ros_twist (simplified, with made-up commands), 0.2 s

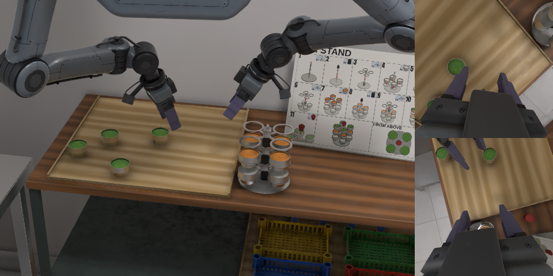R 246 -131 186, 11 50 -86, 98 -22 0, 63. L 274 41 127, 15 -30 -94, -89 -46 0, 63. Base. Camera -1400 -122 1057, 86 3 -51, 4 -100 2

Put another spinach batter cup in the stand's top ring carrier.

right_twist: {linear: {x: 0.080, y: 0.182, z: -0.112}, angular: {x: -0.12, y: 0.01, z: -0.12}}
right_gripper: {position: 0.063}
left_twist: {linear: {x: 0.044, y: 0.168, z: -0.046}, angular: {x: 0.03, y: -0.02, z: 0.43}}
left_gripper: {position: 0.063}
cmd_vel: {linear: {x: 0.000, y: 0.000}, angular: {z: 0.00}}
